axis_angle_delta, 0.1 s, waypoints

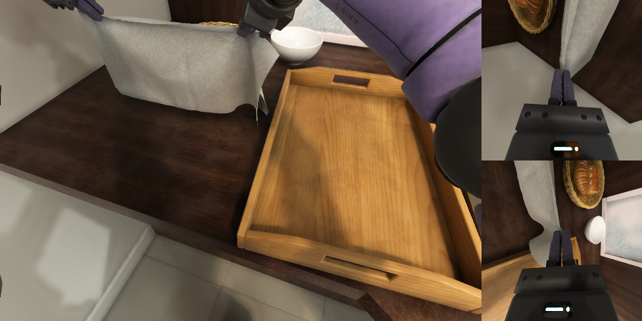R 522 161 204, 55 52 -66, 76 2 65, 2. L 503 440 203, 63 4 -77, -77 -7 -64, 2. Camera 133 30 348, 62 22 -75, 34 -94 0

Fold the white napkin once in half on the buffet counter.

right position: -1.0 0.3 -0.9; rotation: -0.19 0.98 -0.05 3.4; gripper: 0.5
left position: -0.9 0.3 -0.9; rotation: 0.13 0.98 0.13 4.0; gripper: 0.0
